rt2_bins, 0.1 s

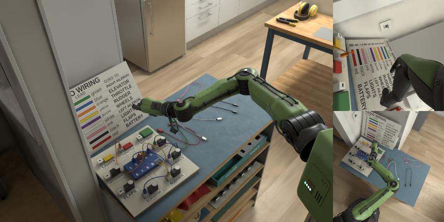R 506 -630 1051, 22 -71 -67, 84 -21 50, 32, tips 16 14 110, 16 78 110, 6 44 74, -10 41 66. Base. Camera 638 396 1941, -17 -73 -66, -96 26 -4

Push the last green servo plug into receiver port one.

0 125 127 125 136 121 119 206 129 131 128 128 125 129 128 128 128 128 128 128 128 128 128
